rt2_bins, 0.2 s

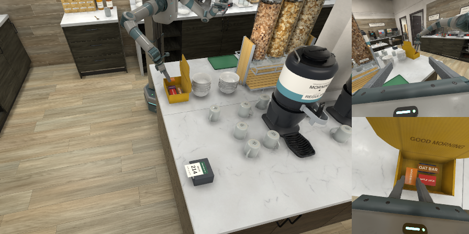R 439 -722 111, 31 26 -91, 63 -78 0, 39. L 524 100 377, 0 -98 -17, -100 0 3, 128. Base. Camera 1125 -2006 1110, -31 64 -70, 90 44 0

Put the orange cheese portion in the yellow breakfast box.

0 131 131 110 128 128 128 182 128 128 128 128 128 128 0 128 128 128
